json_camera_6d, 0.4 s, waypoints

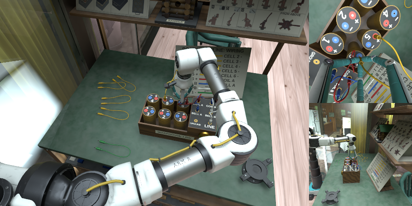R 133 -25 1031, 5 47 88, 8 -88 46, 7, tips 0 -9 199, 9 5 200, -10 4 200. Base. Camera 992, -3 -62 -78
{"arm": {"position": [0.133, -0.025, 1.031], "rotation": [-0.996, -0.043, 0.080, 0.075, -0.884, 0.462], "gripper": 0.007, "thumb": [0.000, -0.009, 0.199], "index": [0.009, 0.005, 0.200], "middle": [-0.010, 0.004, 0.200]}, "base": [0.000, 0.000, 0.000]}

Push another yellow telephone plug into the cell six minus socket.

{"arm": {"position": [0.133, -0.017, 1.042], "rotation": [-0.996, -0.043, 0.079, 0.075, -0.884, 0.461], "gripper": 0.000, "thumb": [0.000, -0.005, 0.197], "index": [0.000, 0.000, 0.196], "middle": [0.000, 0.000, 0.197]}, "base": [0.000, 0.000, 0.000]}
